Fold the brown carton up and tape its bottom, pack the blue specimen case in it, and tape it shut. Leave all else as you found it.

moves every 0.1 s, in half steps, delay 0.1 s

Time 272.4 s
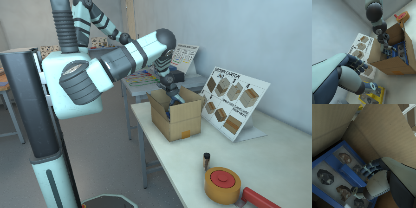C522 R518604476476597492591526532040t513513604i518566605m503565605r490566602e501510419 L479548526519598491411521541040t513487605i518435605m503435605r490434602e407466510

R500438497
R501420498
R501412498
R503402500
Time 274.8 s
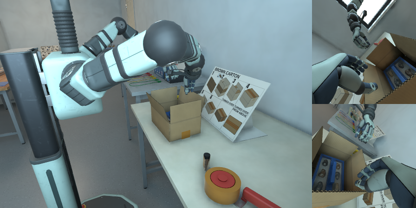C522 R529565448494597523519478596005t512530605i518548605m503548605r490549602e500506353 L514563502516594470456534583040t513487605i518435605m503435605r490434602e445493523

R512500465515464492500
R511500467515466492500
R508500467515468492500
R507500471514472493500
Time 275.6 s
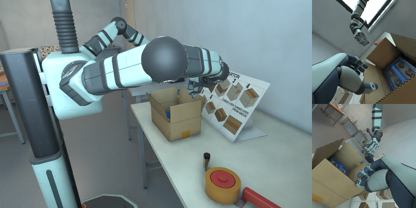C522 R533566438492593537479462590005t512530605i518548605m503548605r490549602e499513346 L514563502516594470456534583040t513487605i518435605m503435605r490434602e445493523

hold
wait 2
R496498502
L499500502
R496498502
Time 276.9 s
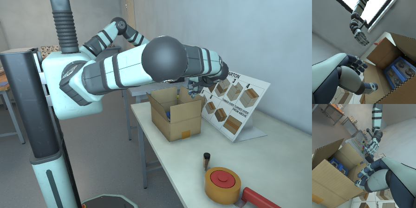C522 R533566438492593537479462590005t512530605i518548605m503548605r490549602e499513347 L514563502516594470456534583045t513489605i518431605m503433605r490433602e445494524

Lt499532486i500469486m500467488r500462487
Lt499520487m500478490r500472489
Lt501509492m500487492r500484492
Lt501504496r500493495
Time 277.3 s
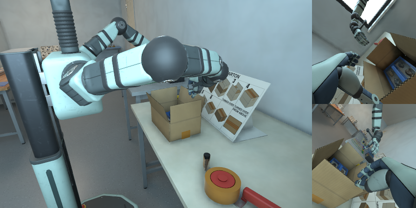C522 R533566438492593537479462590005t512530605i518548605m503548605r490549602e499513347 L514563502516594470456534583081t511527593i518392592m503396595r489396593e445494524

Lr500496497
R499502502503500500500 L497498500495500496500
R500510503506500500500 L500500500490500494500
R505518507510502501500 L504502498480502490500t500500499
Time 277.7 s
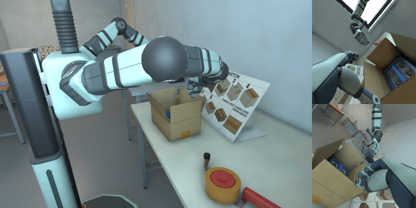C522 R533566438491592537479462590005t512530605i518548605m503548605r490549602e499514347 L514563502517594469456535583081t512531590i518390590m503390591r489389588e445494524

R508524509516504503500 L507504498471504485500
R509532511517504505500 L507506498469504484500e499574555
R508536509516502503500 L506510500471502485500
R505540507513502503500 L503522500478500489500e494570540
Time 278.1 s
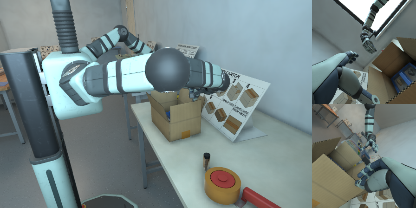C522 R535572440491588546482453586005t512530605i518548605m503548605r490549602e501519346 L516564501524584452462554575081t513531589i518390590m503390591r489389588e445505533

R500546503509502502500 L498538499488500492500e499562528
R499544502 L498540499495500496500
R497534500 L498534499
R497522500 L498524499
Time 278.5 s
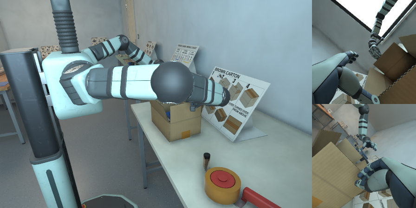C522 R536581441490585552484447583005t512530605i518548605m503548605r490549602e503526348 L517571501528577443466564569081t513531589i518390590m503390591r489389588e444516539

R497510500
L496500499
hold
hold
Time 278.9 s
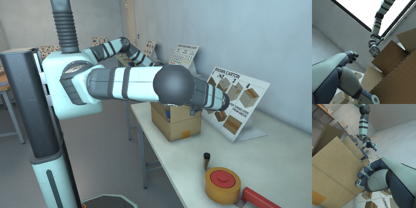C522 R536584441490585552484447583005t512530605i518548605m503548605r490549602e503527348 L517574501528577443466564569081t513531589i518390590m503390591r489389588e445519539

R494496510 L502496489
R489494522e508504512 L507494474
R481494537e510506516 L512494460500502500500
R476496545 L515496449
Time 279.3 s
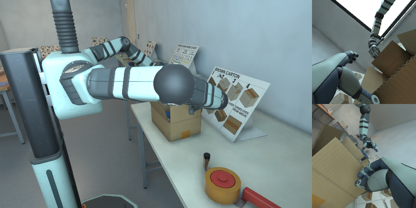C522 R535584444490585552484447583005t512530605i518548605m503548605r490549602e504527349 L518574498528577443466564569081t513531589i518390590m503390591r489389588e446518537

R475504553m500502501 L516504445
R476512554 L517514448
R476524551m500503502 L515528452t501500501
R479534545i501506503m500503502 L514538457
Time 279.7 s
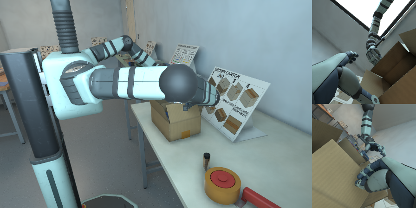C522 R531585453490585552484447583002t512530605i517543603m504546605r490549602e507528355 L522575487528577443467564569081t512531588i518390590m503390591r489389588e451517532

R484544536i501508503m500503501 L510546464
R488550529i501507502 L507552471
R493544517i500501500m500500499 L503552484
R496532505t501501499i499498499 L501548493
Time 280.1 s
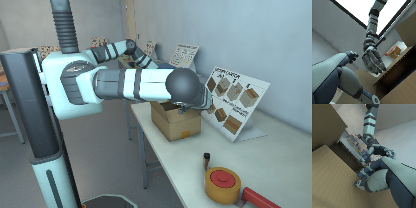C522 R528593461490585552484447583007t512530605i518550606m504549606r490549602e510532362 L525584480528577443467563570081t512531589i518390590m503390591r489389588e456523528

R501498490m500499500 L498530496t502500501
R504468477t500498500m500499500 L497512497502500501500t502500500
R508456467500502500500t500496501 L495506496505500504500
R509456460t500495502 L497508495509500505500t500499500
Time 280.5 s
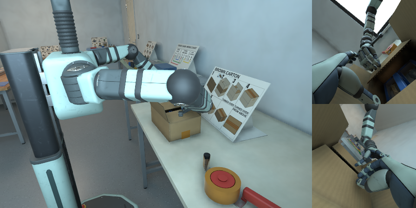C522 R529593460490585552484447583002t513534603i517549605m504549605r490549602e509532361 L526590479527578443467563570081t513531589i518390590m503390591r489389588e458528527

R504458453496506499500t500495501 L499512492516500509500t502500500
R495456451493510499500t500499501e474478451 L501514490522498511500
R486454450490514499500 L501518490528498514500
R478456449486516498500t500501500 L499520489532500515500
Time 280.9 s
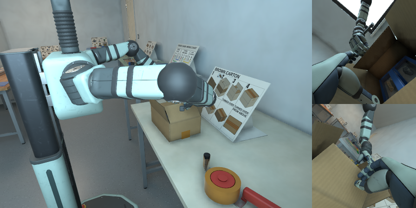C522 R530584450493586550488449585007t513529605i517548605m504548605r490549602e505526351 L526593478522585453463552577081t512531589i518390590m503390591r489389588e459522523

R472460456483520498500 L499522492532500515500
R464462468482522500500 L500520494529500515500
R455464482479526503500 L498518496528500514500t503500500
R448468489476530503500 L498518499526500513500
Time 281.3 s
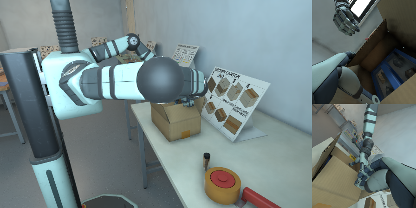C522 R524575441500591541500459591006t513530605i517548605m504548605r490549602e496521339 L527597476512596475459528587081t512531589i518390590m503389590r489389588e463513513

R447472493475530502500 L497518500523500510500m500501501
R446474495473530503500 L497518500520498510500
R448480502473530506500 L497514500515498508500i500501501m500502502
R450488509475530507500 L497510500509500505500t501500500
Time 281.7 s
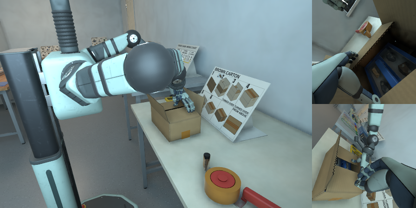C522 R513569438504597524522476595006t513530605i517548605m504548605r490549602e492513337 L527600476504600492457509590081t514531589i518389589m503388590r489389588e465510505

R460494518476530509500e517432568 L497508500505500504500
R470498525477532511500 L497508500503500503500t500499500i500501500m500503502
R472500526477532511500
R466500523477532511500 Lt499500501m500503503
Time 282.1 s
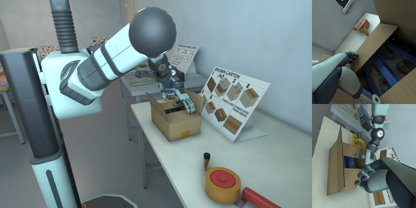C522 R504567441501600506543494590006t513530605i517548605m504548605r490549602e494498351 L527601476502600496457504590081t514531588i518390590m503388590r489389588e465509503

R457504518478530513500 Lt500500501m500503503
R454508516479528511500 Lt499500501
R454514510481526513500 Lm500504503
R455522508482526514500
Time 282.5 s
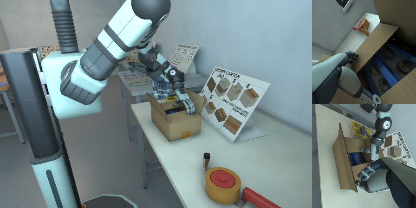C522 R496568445491599490561513578006t513530605i517548605m504548605r490549602e493485371 L527601476502600497457504590081t514532589i518390589m504388590r489389588e465509503

R461526508484524515500 Lt499499500
R469528510485524517500 Lt498499500m500504503
R477530514487524515500 Lm500505503
R484530515487522515500
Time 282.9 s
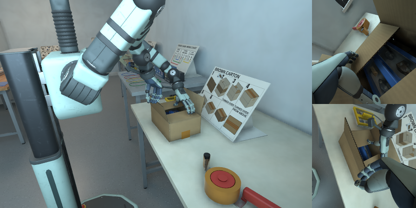C522 R487573447477596481572529563006t513530605i517548605m504548605r490549602e491481386 L527601476502600497456504590081t513531589i518390589m504388590r489389588e465509503

R488524514489518512500
R492516509492514509500
R495508506 Lt498499501
Lm500506503
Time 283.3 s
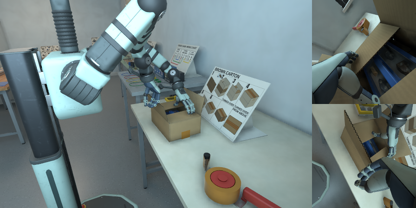C522 R484579450466591477576541550006t513530605i517548605m504548605r490549602e492483395 L527601476502600496456504590081t513531588i518390589m504388590r489389588e465509503

hold
R500498500m500501500
Lm500506503
hold
